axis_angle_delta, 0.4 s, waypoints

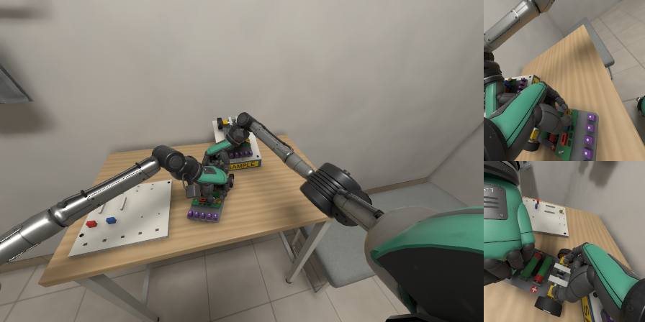R 582 -150 902, -29 17 -94, 51 86 0, 36, tips 16 11 125, 16 82 126, 6 43 75, -10 40 66, -21 39 59. L 464 -121 903, 0 0 -100, -14 99 0, 4, tips 17 -34 124, 16 -62 125, 6 -44 67, -10 -40 60, -21 -40 54. Base. Head -24 34. Camera 117 -36 1346, 70 -34 -63, -41 -91 4

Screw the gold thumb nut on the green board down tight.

right position: -0.1 0.0 -1.0; rotation: 0.95 0.29 0.09 0.4; gripper: 3.4; thumb: -0.3 0.3 0.0; index: -0.1 0.1 0.0; middle: 0.0 0.0 0.0; ring: 0.0 0.1 0.0; little: 0.0 0.0 0.0
left position: 0.1 -0.1 -0.2; rotation: -0.54 0.22 -0.81 0.7; gripper: 0.7; thumb: 0.0 0.1 0.0; index: 0.0 -0.2 0.0; middle: 0.0 0.0 0.1; ring: 0.0 0.0 0.1; little: 0.0 0.0 0.1
base: 0.0 0.0 0.0
head: 0.1 0.0
